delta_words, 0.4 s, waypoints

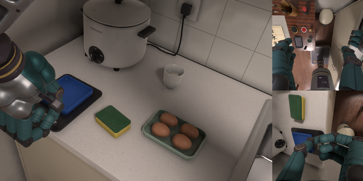R -177 577 524, 22 92 31, -51 38 -77, 0, tips 0 0 232, 37 18 174, 0 18 173, -37 18 174. L -371 388 219, 0 100 0, 56 0 83, 202, tips 0 120 232, 37 -117 234, 0 -117 234, -37 -117 234. Camera 639, 7 66 75, 99 -10 0

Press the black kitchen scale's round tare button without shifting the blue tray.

R down 17 near 1 tipaway 0t500499500i500500500m500500500r500500500 L up 1 away 1
